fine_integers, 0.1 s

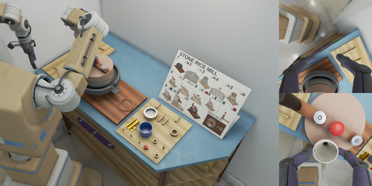R 463 -172 243, 0 0 -100, -5 -100 0, 51, tips 0 -34 146, 0 34 146. L 405 90 254, 0 0 -100, 88 48 0, 50, tips 0 34 146, 0 -33 147. Base. Camera -493 -644 1229, 63 13 -77, 20 -98 0
46319,-17228,24299,31360,-841,25,5110,0,-3395,14557,0,3375,14647,40490,8956,25382,15997,27036,-86,5041,0,3386,14622,0,-3315,14698,0,0,0

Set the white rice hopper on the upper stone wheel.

46279,-17184,23761,31359,-843,29,3613,0,-2458,14377,0,2051,14423,40484,8977,25385,16000,27040,-81,5047,0,3400,14622,0,-3296,14700,2,-1,-1
